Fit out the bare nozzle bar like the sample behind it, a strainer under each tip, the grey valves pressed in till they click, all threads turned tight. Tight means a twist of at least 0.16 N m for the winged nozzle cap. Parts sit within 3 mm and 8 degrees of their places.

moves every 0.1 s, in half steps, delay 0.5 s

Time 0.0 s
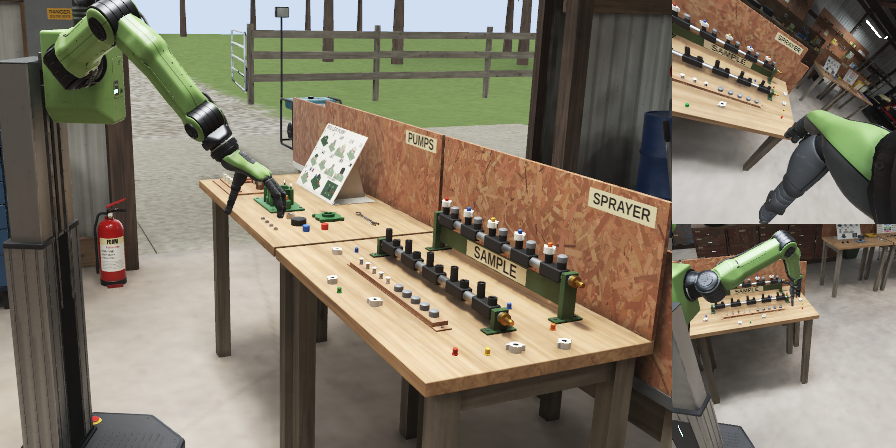C515 R459606663500600500600500495096t515488623i521606624m504606625r487607622e385506671

hold
R500504500
R500516500e500516500
R500532500e500534500
R502548500e503546503
R502558500e509548504
R502554500e505548503
R502550500e502546500
R500548500e502546500
R500548500e500546500
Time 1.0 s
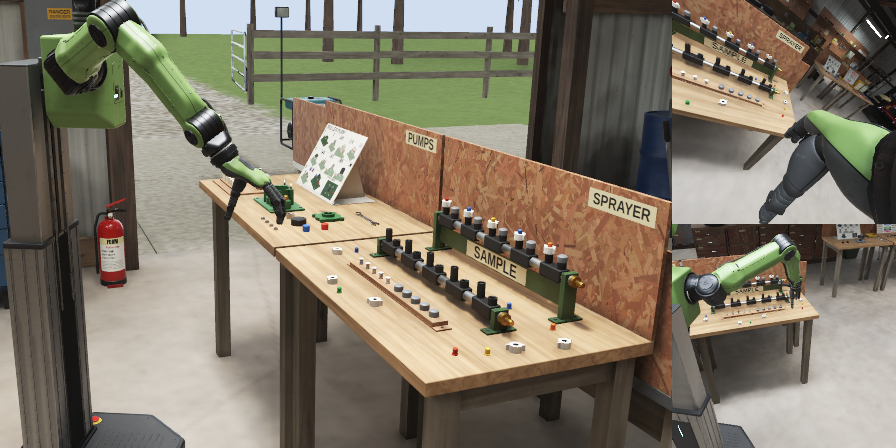C515 R458613663500600500600500495096t515488623i521606624m504606625r487607622e385512671

R500540500e495544497
R502524500e493530496
hold
hold
hold
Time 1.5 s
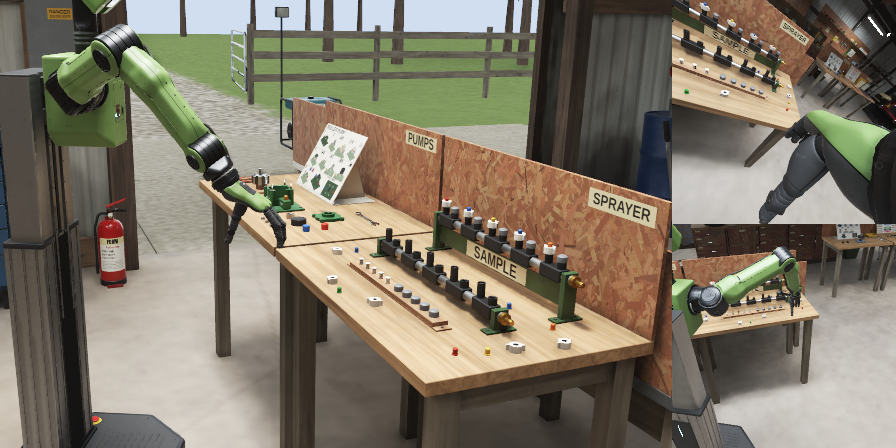C515 R459626663499600499600501494096t515488623i521606624m504606625r487607622e386525671

hold
hold
B501500499
B504500494
B510500487
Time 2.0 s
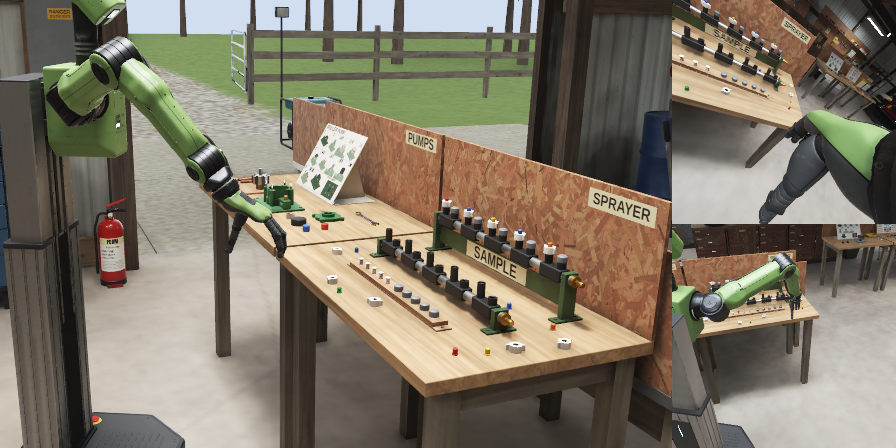C515 R459629663500600500600500495096t515488623i521606624m504606625r487607622e385528671

B516500479
R502502499 B522499472
R503502497 B528499465
B533499459
R500500498 B538498453
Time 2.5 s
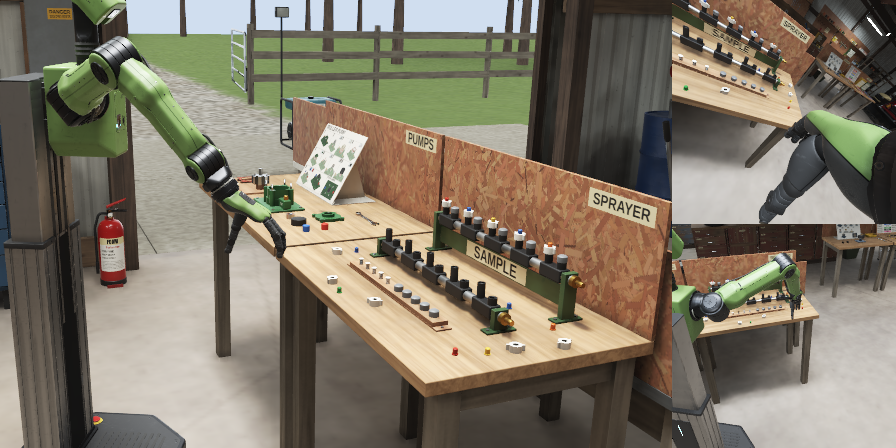C515 R458629661500600500600500493096t515488623i521606624m504606625r487607622e385528670

R500502500 B542498446
B547498441
R500502498 B551497436
B555496429
B558496427
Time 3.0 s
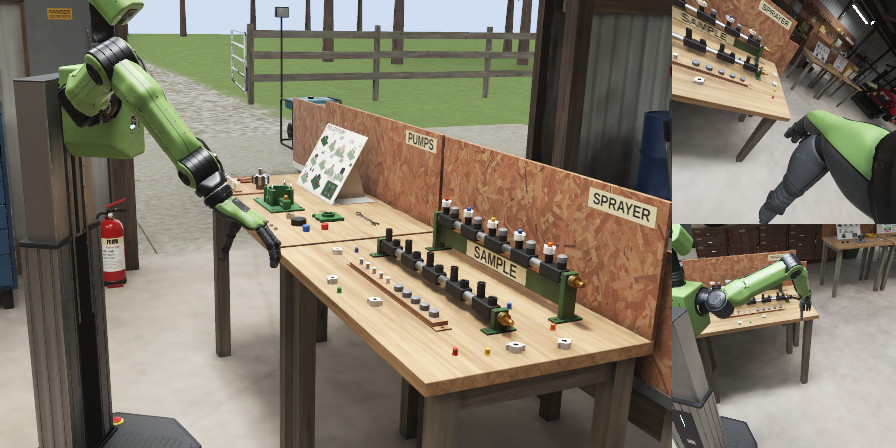C515 R456629641500600500598500480096t515488623i521606624m504606625r487607622e385529661

B561496425
B564495421
B565495417
B567495416
R496500499 B568494414
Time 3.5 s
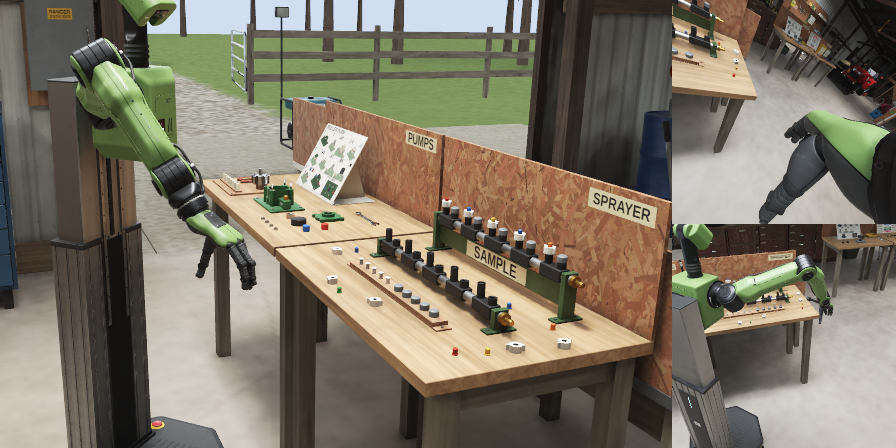C515 R446629609500600500590500457096t515488623i521606624m504606625r487607622e381529645

B569494413
B569494414
B569494416
B567494416
B565494419
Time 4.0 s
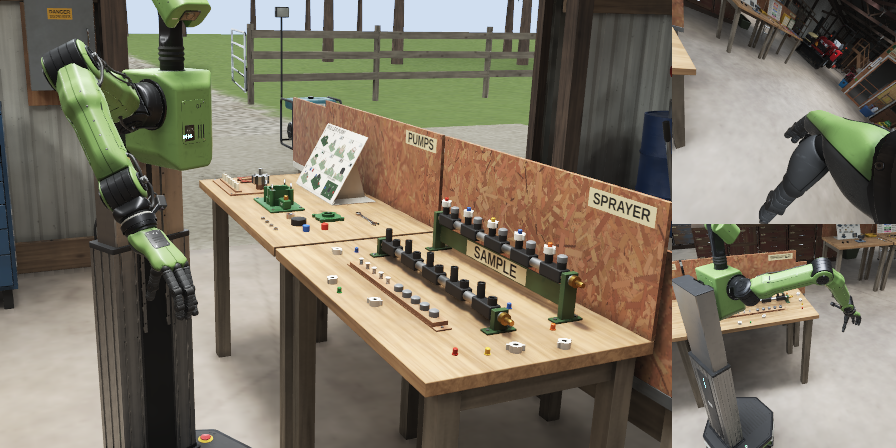C515 R423629572500600500573500432096t515488623i521606624m504606625r487607622e371529626

B564495421
B561495425
B558495427
R502500500 B555496431
B552496437
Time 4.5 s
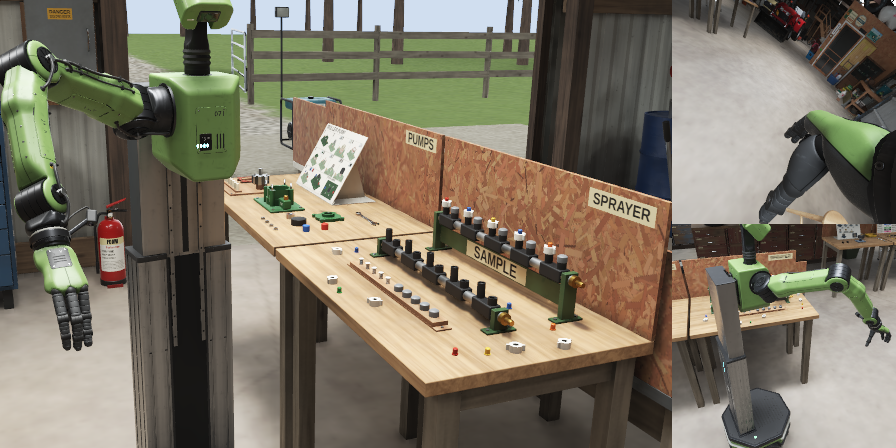C515 R388629544500600500548500412096t515488623i521606624m504606625r487607622e356529612

B548496441
B543497447
B538497455
B533498461
R501498502 B528498469
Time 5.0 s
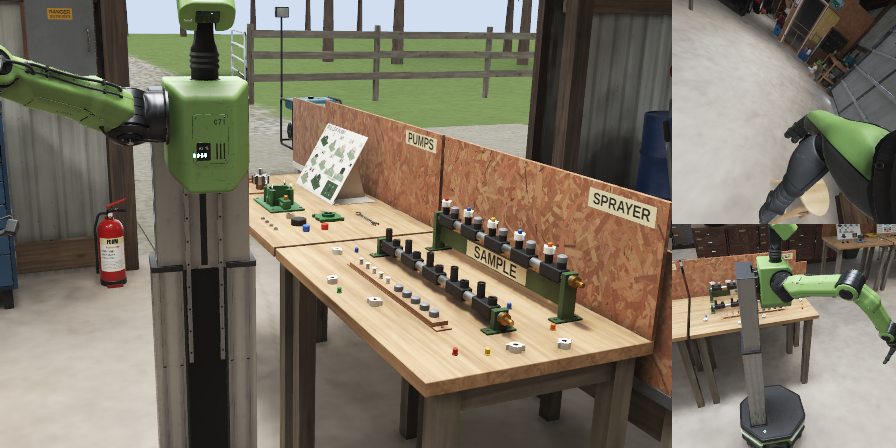C515 R353629530500600500523500403096t515488623i521606624m504606625r487607622e340529603

R502498500 B522499477
B517499483
R504498499 B511499489
R504498501 B505499494
B501499499
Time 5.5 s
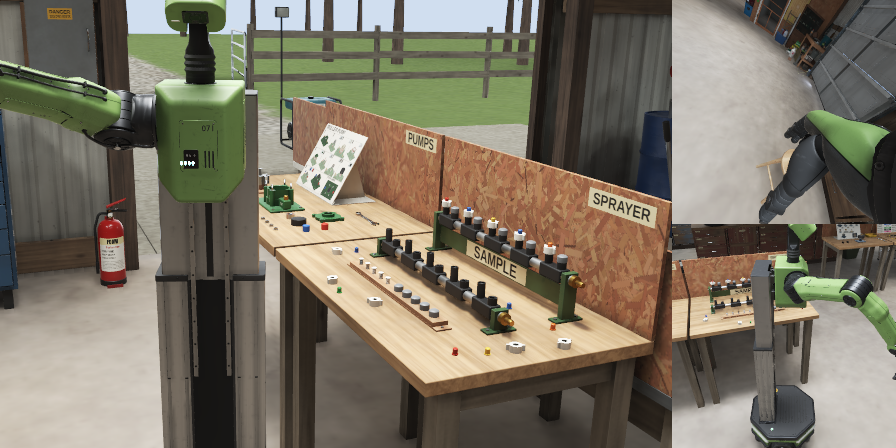C515 R328629526500600500506500400096t515488623i521606624m504606625r487607622e328529600

B500499503
B500499507
B500499512
B501499517
B502499522
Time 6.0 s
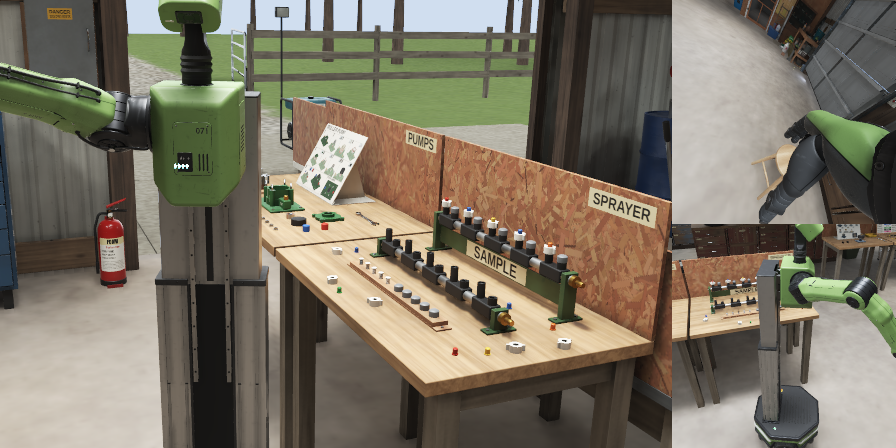C515 R324629524500600500502500400096t515488623i521606624m504606625r487607622e327528598

B502499527
R502500499 B501499531
B502499535
B502499539
B503499544
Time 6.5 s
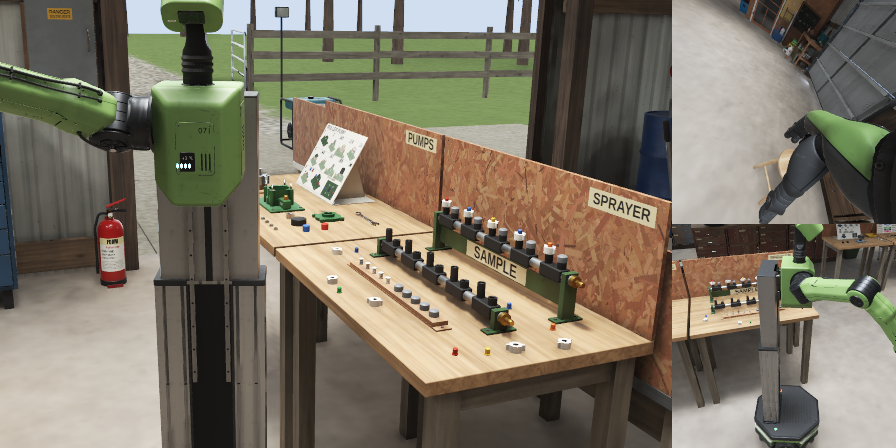C515 R331629519500600500507500400096t515488623i521606624m504606625r487607622e330528593

R502500499 B503499548
B503499551
B503499555
B504499558
B504499562
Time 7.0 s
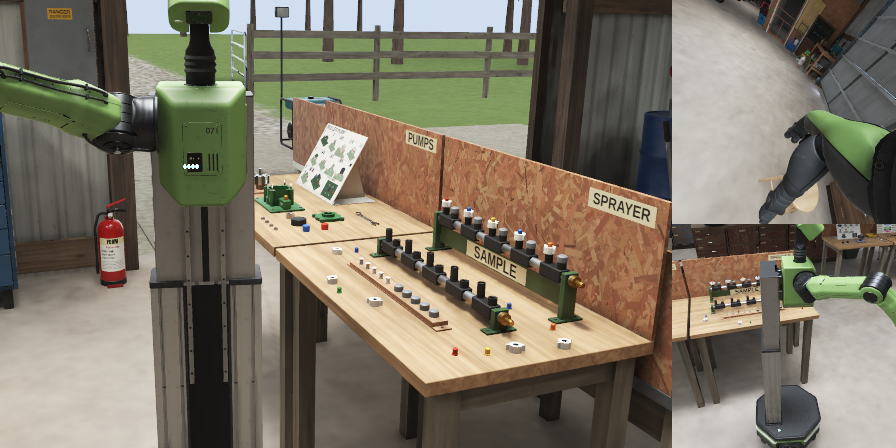C515 R352629506500600500520500402096t515488623i521606624m504606625r487607622e341528579

R502500500 B504499566
B504499568
R502498500 B504499572
B505499575
B505499577
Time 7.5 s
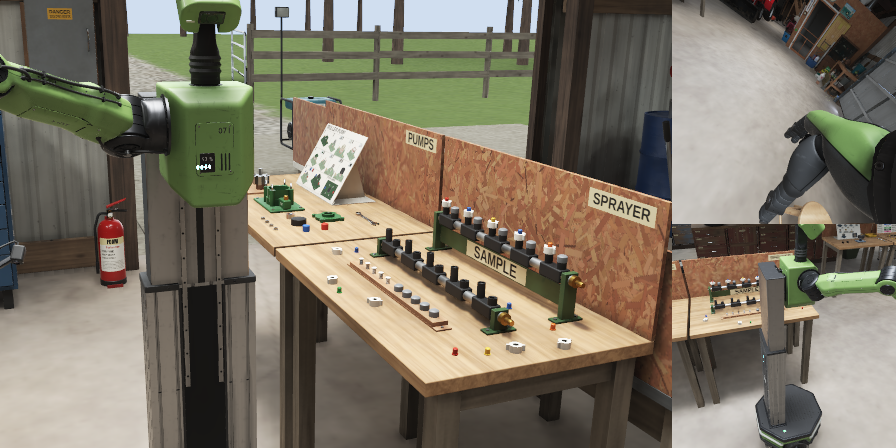C515 R387629492500600500539500408096t515488623i521606624m504606625r487607622e361528562

B505499580
B505499583
R501498502 B505499585
B505499587
B505499588
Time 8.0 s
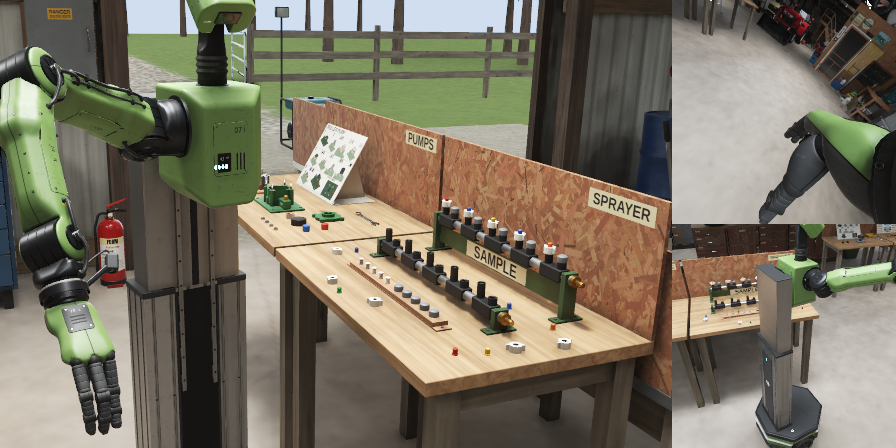C515 R434629485500600500562500421096t515488623i521606624m504606625r487607622e391528546

B506499589
B506499591
B506499593
B505499594
B505499594
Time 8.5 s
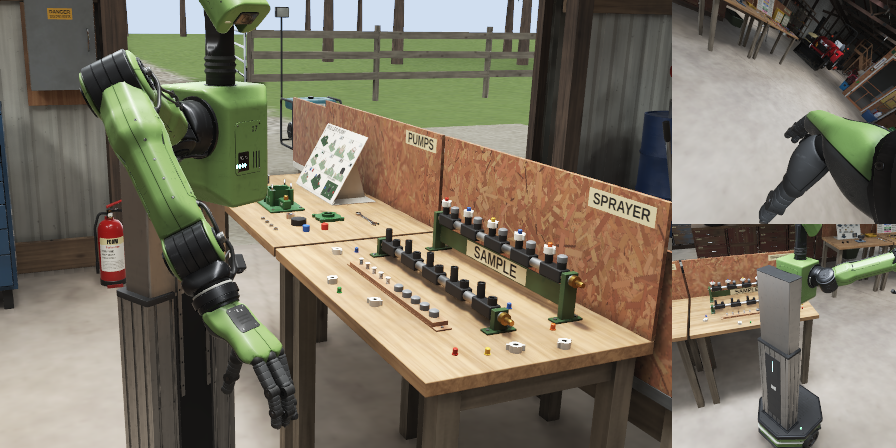C515 R489629492500600500582500443096t515488623i521606624m504606625r487607622e430528538

B506499593
B506499593
B506499595
B506499594
B507499593
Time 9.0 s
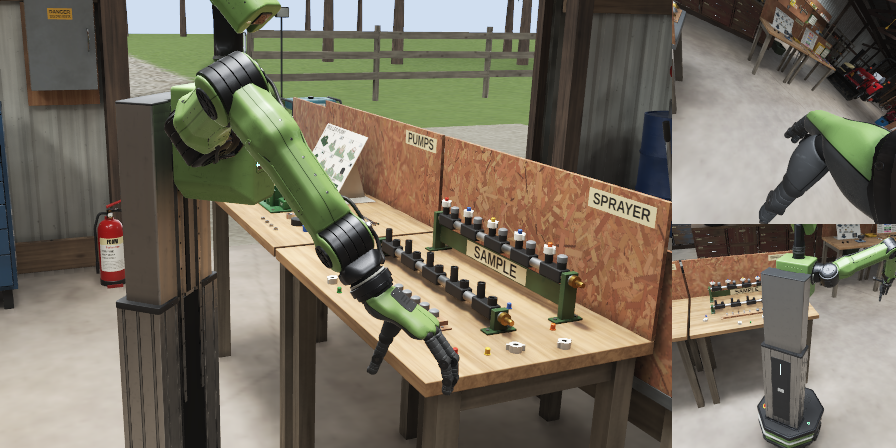C515 R543629518500600500596500473096t515488623i521606624m504606625r487607622e472528542

B507498593
B506498592
B506498590
B506498588
B507498587
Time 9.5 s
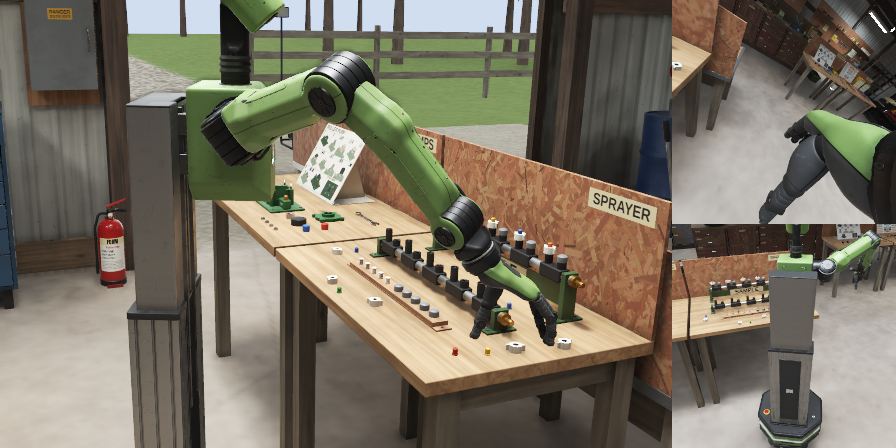C515 R585629560500600500600500505096t515488623i521606624m504606625r487607622e511528560

B506498585
B506498583
B505498580
B505498577
B505497575
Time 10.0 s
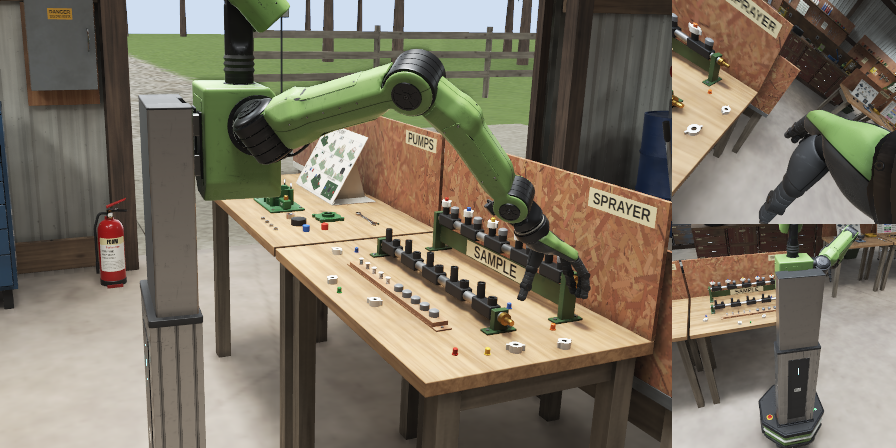C515 R611629612500600500593500536096t515488623i521606624m504606625r487607622e541528589

B505497572
B505497570
R500500500 B504497566
B504497563
B503497559
